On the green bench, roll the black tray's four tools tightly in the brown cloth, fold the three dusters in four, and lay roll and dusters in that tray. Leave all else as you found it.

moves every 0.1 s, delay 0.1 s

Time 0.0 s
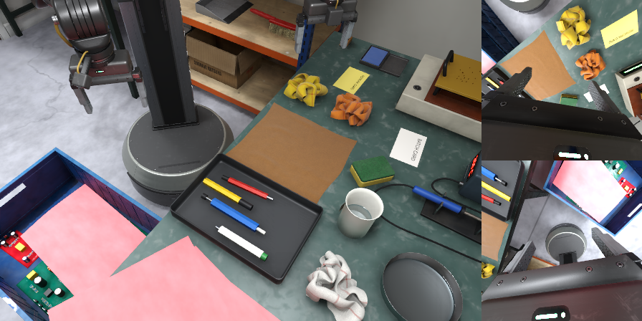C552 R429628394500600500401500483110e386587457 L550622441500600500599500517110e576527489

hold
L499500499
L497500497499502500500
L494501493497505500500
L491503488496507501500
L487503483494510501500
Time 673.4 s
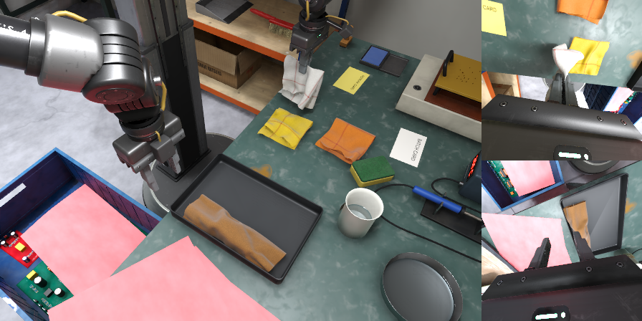C552 R456630346507599493570500572045e401529325 L541642441500600500433499426003e588552471

B500500430
B500500425
B500500421
B500500421
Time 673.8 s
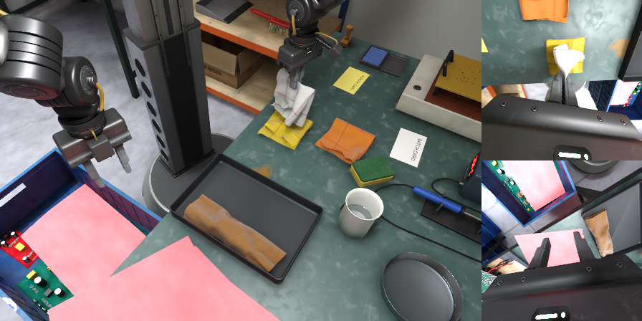C552 R429630350506599491583500555045e370529341 L532642424500600500419500441003e584553442

B500500422
B500500424
B500500429
B500500434
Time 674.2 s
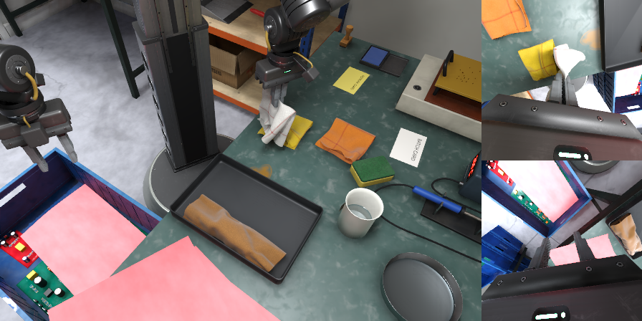C552 R401630359504599490594500535045e342529365 L518642408500600500408500461003e573552414

B500500442
B500500451
B500500462
L501500500 B500500474
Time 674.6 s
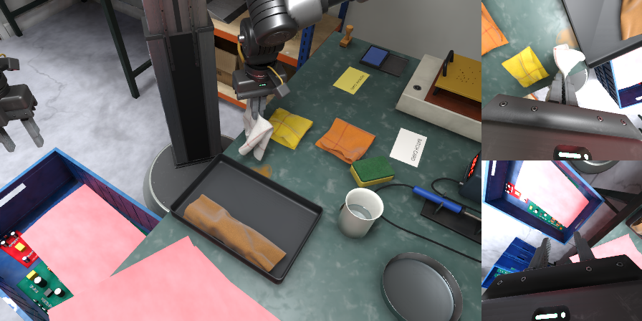C552 R383630370502599490598500519045e327529383 L506642399500600500403500477003e563552397

R502500500 B500500485
R503500499 L502500500
R502499499
hold
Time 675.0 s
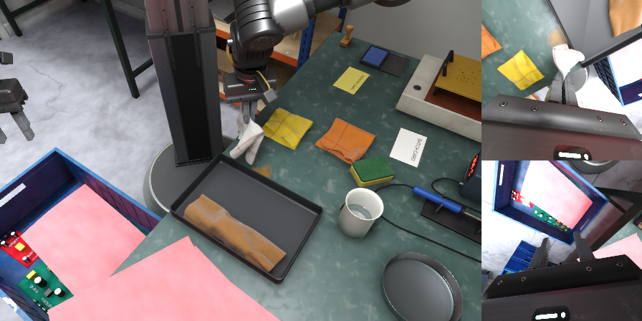C552 R379631373502599490599500515045e325530386 L504642397500600500402500481003e561552395

hold
hold
hold
hold
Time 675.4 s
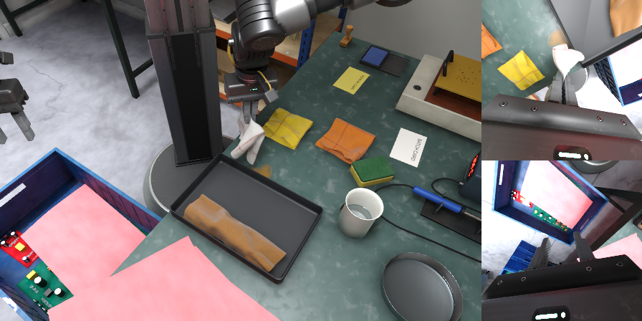C552 R380630373502599490599500515045e325529386 L504642397500600500402500481003e561552395

hold
hold
hold
hold
